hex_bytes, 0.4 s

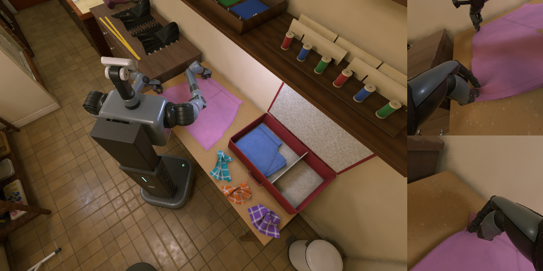R 19 1204 1175, 0 100 1, 77 -1 64, 0, tips 12 48 118, 22 33 117, 6 45 64, -14 42 56. L -340 1202 1021, 16 96 -22, -71 -5 -70, 0, tips 16 -42 121, 24 -56 123, 6 -45 63, -14 -42 57. Base. Camera 1218, 0 88 47, 100 0 0

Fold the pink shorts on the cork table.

80B7F67C6800800800FFF80080080080080080080080080080080080080F8057E0800800800FFF800800800800800800800800800800800800800800800
